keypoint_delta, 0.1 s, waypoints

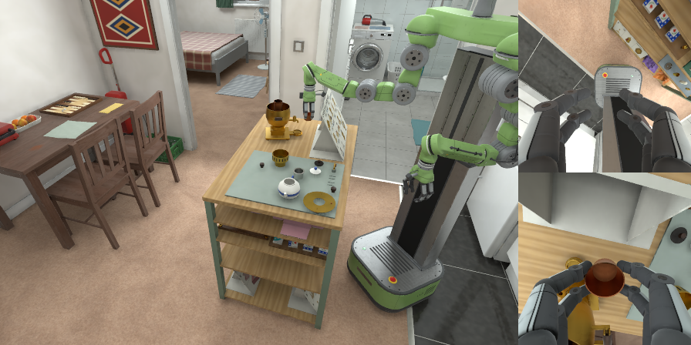R 269 746 1598, 3 100 -1, -3 -1 -100, 34, tips 19 -25 145, 18 25 145, -18 24 145, -18 -25 146. L 666 860 1017, 0 100 0, -39 0 92, 40, tips 18 28 146, 18 -28 146, -18 -28 146, -18 28 146. Base. Camera 1794, -1 58 81, 100 2 0

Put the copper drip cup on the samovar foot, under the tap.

R505499554495500489493501518t500507498i500489497m500490497r500511497 L501500501501500493497500502t500500500i500500500m500500500r500500500 B501500500
